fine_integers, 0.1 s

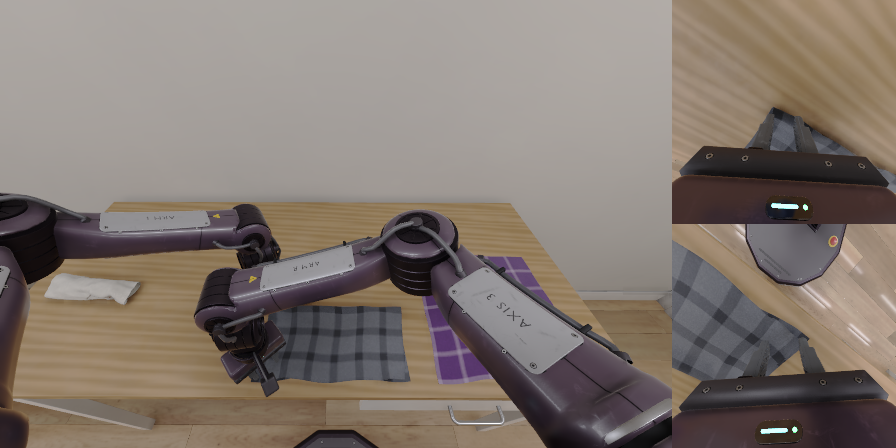R 311 161 854, 0 0 -100, -67 75 0, 42. L 458 161 857, 0 -1 -100, 45 -89 1, 28. Base. Head 0 45. Camera 138 3 1480, 70 0 -71, 0 -100 0
31066,16135,85415,11181,-29333,58,4167,45847,16135,85678,30483,7301,-74,2803,0,0,0,-17,7859

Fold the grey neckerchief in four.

31261,16139,85543,12947,-28585,68,4466,46047,16213,85692,29887,9693,-53,2803,1,-14,-1,-6,7856
